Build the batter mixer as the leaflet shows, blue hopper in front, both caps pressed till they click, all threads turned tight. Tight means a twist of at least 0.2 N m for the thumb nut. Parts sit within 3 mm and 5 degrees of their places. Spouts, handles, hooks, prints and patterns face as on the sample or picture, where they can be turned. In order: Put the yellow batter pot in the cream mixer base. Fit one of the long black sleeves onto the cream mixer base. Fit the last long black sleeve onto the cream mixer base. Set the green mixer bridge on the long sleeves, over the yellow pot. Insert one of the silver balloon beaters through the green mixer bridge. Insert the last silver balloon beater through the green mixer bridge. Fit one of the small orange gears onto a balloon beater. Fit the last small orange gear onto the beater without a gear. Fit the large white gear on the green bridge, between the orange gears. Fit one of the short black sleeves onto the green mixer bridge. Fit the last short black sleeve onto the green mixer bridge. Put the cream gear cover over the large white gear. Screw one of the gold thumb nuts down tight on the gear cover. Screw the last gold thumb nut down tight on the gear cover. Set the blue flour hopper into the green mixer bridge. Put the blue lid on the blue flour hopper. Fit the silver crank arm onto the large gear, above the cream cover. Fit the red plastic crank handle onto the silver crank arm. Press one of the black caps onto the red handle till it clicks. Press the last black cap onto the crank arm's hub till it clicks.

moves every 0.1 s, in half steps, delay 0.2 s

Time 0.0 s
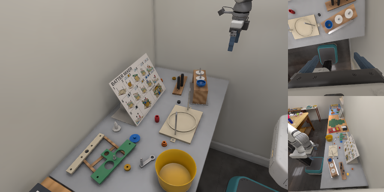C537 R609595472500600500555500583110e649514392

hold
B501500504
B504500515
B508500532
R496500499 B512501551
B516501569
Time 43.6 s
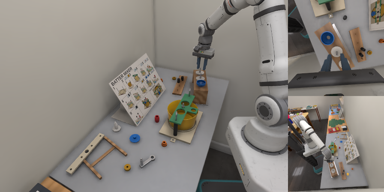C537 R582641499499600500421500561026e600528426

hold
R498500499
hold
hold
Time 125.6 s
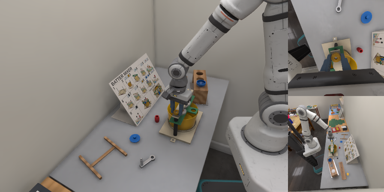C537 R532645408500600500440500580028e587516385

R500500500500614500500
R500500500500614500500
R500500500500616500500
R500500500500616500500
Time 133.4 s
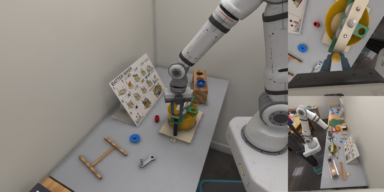C537 R531645408499600500595501468028e587516385

R500502500500616500500
R500502500500616500500
R500502500500618500500
R500502500500618500500
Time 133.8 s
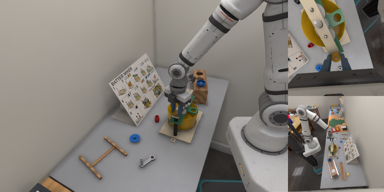C537 R531645408499600500539500408028e587516385

R500502500498610499510
R500502500498570499500
R500500500500528500500
hold
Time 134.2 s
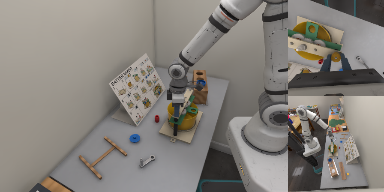C537 R531645408500600500480500402037e586516385

hold
hold
hold
hold
hold
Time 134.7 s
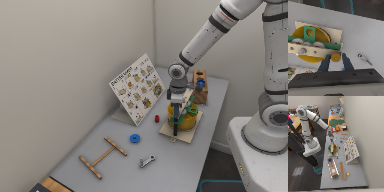C537 R531645408499600500477500403038e586516385

R500500500500454500500
R500500500500406500500
R500500500500386500500
R500500500500386500500
R500500500500384500500
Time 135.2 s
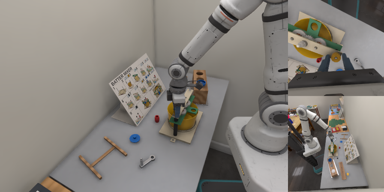C537 R531645408499600500521500402038e586516385

R500500500500384500500
R500500500500386500500
R500500500500386500500
R502498501500384500500
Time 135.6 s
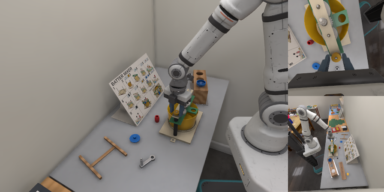C537 R531645408499600500592501460038e586516385

R503498499500384500500
R501500498500386500500
R500500500500386500500
R499500502500384500500
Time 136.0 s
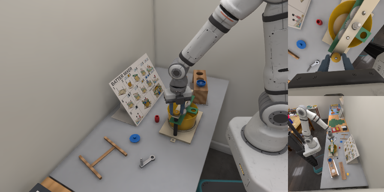C537 R532645408499600500591501542038e587516385

R500500500500384500500
R500500500501384498500
R500500500501384498500
R500500500500386500500
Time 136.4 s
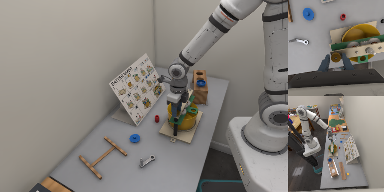C537 R531645408500600500528500596038e586516385

R502500501500386500500
R502500501500386500500
R500500500500384500500
R500500500500384500500
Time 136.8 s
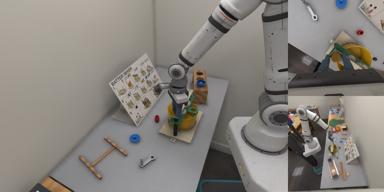C537 R532645409500600500456500590038e586516385

R500498500500384500500
R500498500500386500500
R500500500500386500500
R500500500500384500500
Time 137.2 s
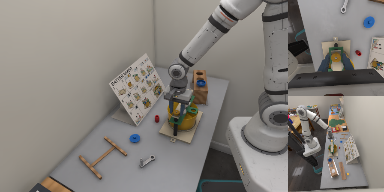C537 R531645409500600500401500516038e587516385

R500500500500384500500
R500500500500386500500
R500500500500394500484
R500500500500432500500
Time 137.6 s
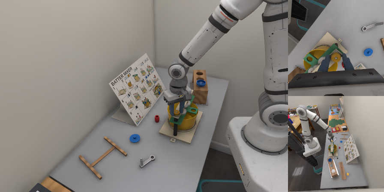C537 R531645409500600500416500445038e586516385

R500502500500474500500
hold
hold
hold
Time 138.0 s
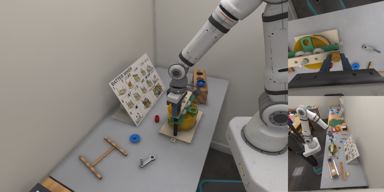C537 R531645408500600500445500416029e586516385

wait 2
R500502500500548500500
R500502500500594500500
R500502500500616500500
R500502500500618500500
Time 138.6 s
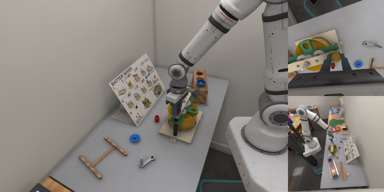C537 R531645408500600500422500438028e586516385

R500502500500618500500
R500502500500618500500
R500502500500618500500
R500502500500618500500
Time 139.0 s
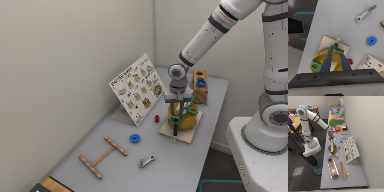C537 R531645408500600500404500528028e586516385

R500502500500618500500
R500502500500618500500
R500502500500618500500
R500502500500618500500
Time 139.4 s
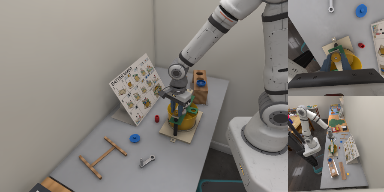C537 R531646408500600500448500586028e586516385

R500502500500618500500
R500502500500618500500
R500502500500616500500
R500502500500616500500
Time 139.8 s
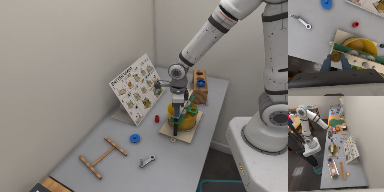C537 R531646408500600500540500592028e586516385

R500502500500618500500
R500502500500618500500
R500502500500618500500
R500502500500618500500
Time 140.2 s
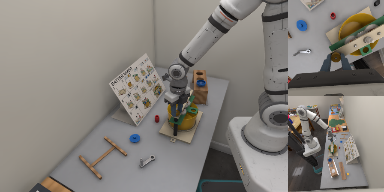C537 R531646408500600500591500541028e586516385

R500502500500618500500
R500502500500618500500
R500502500500618500500
R500502500498614499500
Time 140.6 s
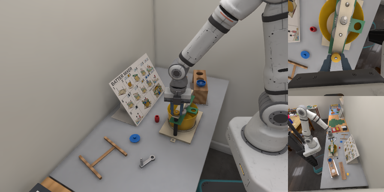C537 R531646408499600500591501459028e586516385

R500500500500462500500
hold
hold
hold
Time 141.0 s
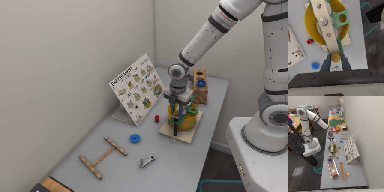C537 R531646408500600500588500452028e586516385

hold
R500500500500540500500
R500500500500578500500
R499498502500594500500
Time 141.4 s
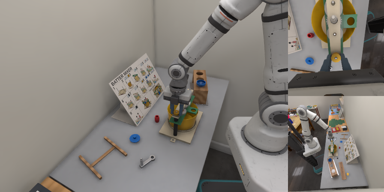C537 R531646408500600500585500447028e586516385

R501498503500588500500
R500500500500558500500
R500500500501524498500
hold
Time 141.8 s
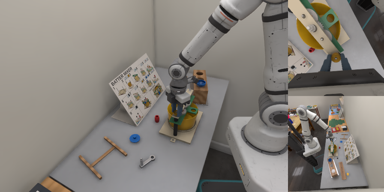C537 R532646408499600500543500410027e586516385

R500500500500504500500
hold
hold
R500500500500504500511
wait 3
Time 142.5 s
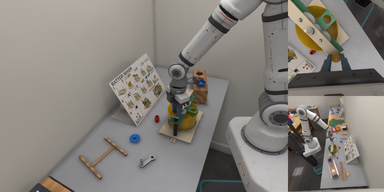C537 R532646408500600500542500409028e586516385

hold
hold
R499494502500498500500
R500470507500494500500
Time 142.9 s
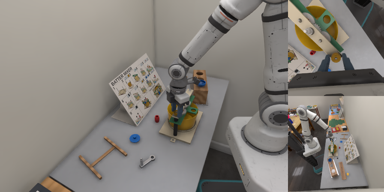C537 R531646408500600500541500409038e586516385

R502448521500486500500
R509448560500472500500
R512464603500458500500
R513486628500448500500
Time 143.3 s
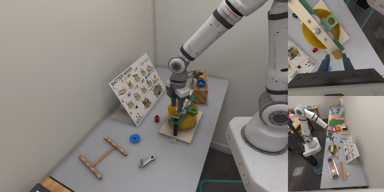C537 R533636417499600500555500416038e592514384

R515500632500442500500
R517510633501438498500
R517518633501434498500
R515524632503430499500
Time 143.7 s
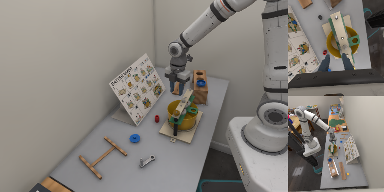C537 R535636442499600499581500442038e589517395

R515526632502428501500
R515528632500428500500
R515532632501428498506
R517534631503426499500
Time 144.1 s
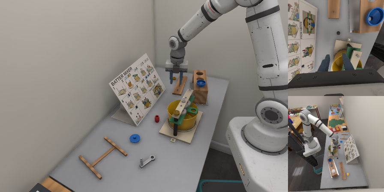C537 R539641473500600499600500496038e583525413

R516536628502424501500
R515540630502426501500
R513542628503428499500
R514546627503430499500
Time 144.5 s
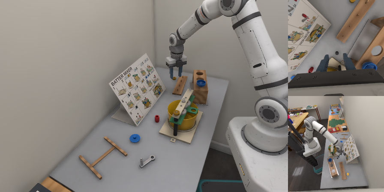C537 R543649501500600500587500549044e580537431

R514548627500432500500
R514554624500436500500
R513560621502438501500
R512568613503444499500
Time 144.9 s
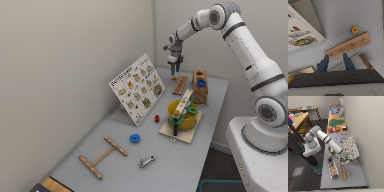C537 R546659527500600499554501584044e579556449

R512574603503450499500
R506574572502462501500
R503564538502476501500
R500538514
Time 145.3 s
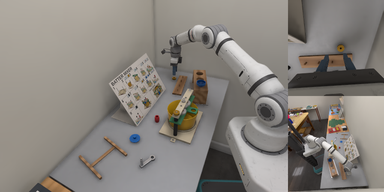C537 R548672545500600500526500596044e579583463

hold
hold
hold
R497516501
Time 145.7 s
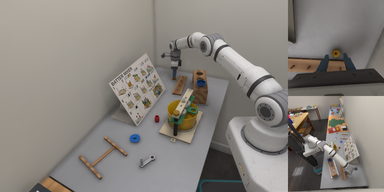C537 R549676547500600500522500598044e579588464

R494530501
R496534499500498500500
R498526499500498500460
R500516500500500500460
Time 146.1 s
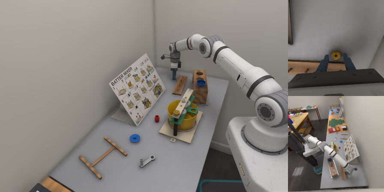C537 R548681547500600500522500598044e579592465

R499508502500500500460
R500500500500500500462
hold
hold
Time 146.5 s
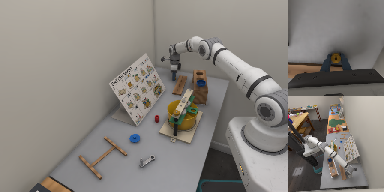C537 R548684547500600500521500598027e578593465

hold
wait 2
R500472493500492500500
R501442481500480500500
R504416452500462500500
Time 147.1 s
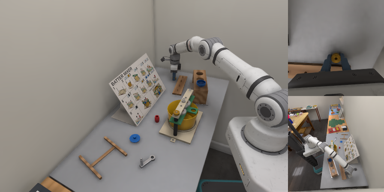C537 R548680546500600500517500598027e579591465

R509412421498444499500
R509412402498430499500
R509420392498424499500
R510426388498418499500
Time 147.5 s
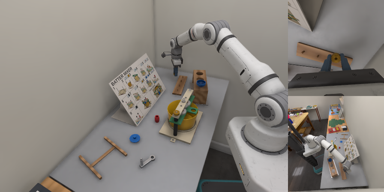C537 R549662529500600501475499597027e580564455

R512430384498414499500
R512436384498412499500
R512440384498412499500
R512444381498412499500
